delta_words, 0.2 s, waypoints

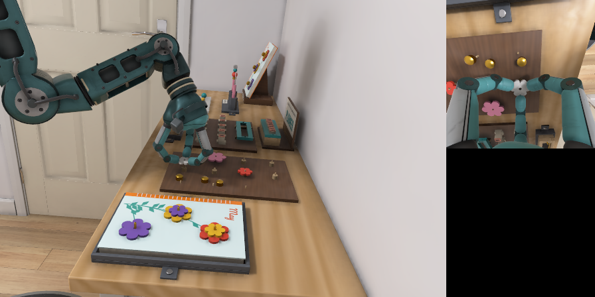R -59 340 690, 0 100 0, -81 0 58, 25, tips 0 -22 136, 18 10 137, -18 10 136. Camera 371, 3 40 92, 100 -9 0

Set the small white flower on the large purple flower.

R left 3 up 9 near 14 cw 3 tipleft 1 close 15t500505497i494495496m505497497
